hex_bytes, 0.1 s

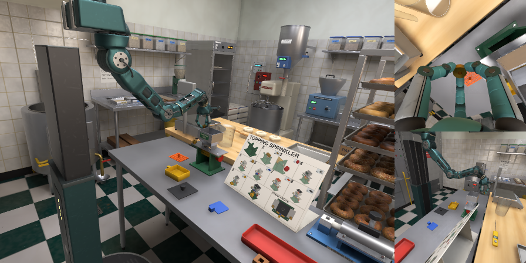R 75 415 1356, 9 98 15, -41 18 -89, 21, tips 0 -19 152, 16 9 152, -17 10 152. Base. Camera 634, 2 32 95, 100 -6 0

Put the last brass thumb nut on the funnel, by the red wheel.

92982078C851836836F4C80080080080D800800800800800800800800
